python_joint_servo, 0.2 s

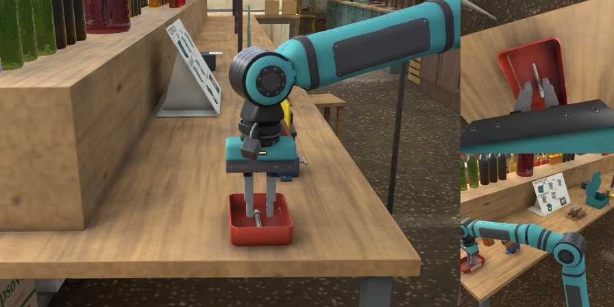R joints -28 10 92 0 78 107, 676 323 923, 0 0 -100, 98 19 0, 22. Camera 575 1139 1290, 17 -93 -31, -98 -18 -1
arm.servo_j([-0.484, 0.171, 1.606, -0.001, 1.365, 1.867])
arm.gripper.move(0.022)

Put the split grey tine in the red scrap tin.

arm.servo_j([-0.484, 0.163, 1.508, -0.001, 1.470, 1.867])
